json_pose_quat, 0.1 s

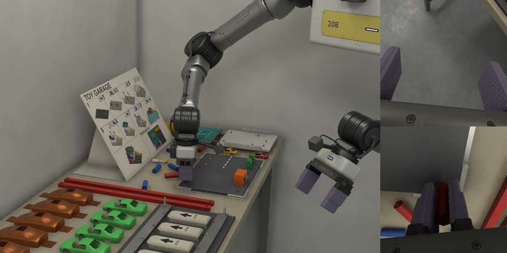R 404 -320 41, 0 0 -100, 70 72 0, 15. L 466 198 181, 54 -19 -82, -34 -94 0, 94. Base. Camera 1451 893 724, -62 -72 -31, -76 65 2
{"right": {"position": [0.404, -0.320, 0.041], "rotation": [0.000, 0.376, 0.927, 0.000], "gripper": 0.015}, "left": {"position": [0.466, 0.198, 0.181], "rotation": [0.050, 0.940, -0.164, 0.296], "gripper": 0.094}, "base": [0.000, 0.000, 0.000]}

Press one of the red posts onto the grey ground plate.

{"right": {"position": [0.404, -0.321, 0.039], "rotation": [-0.004, 0.376, 0.927, 0.001], "gripper": 0.000}}
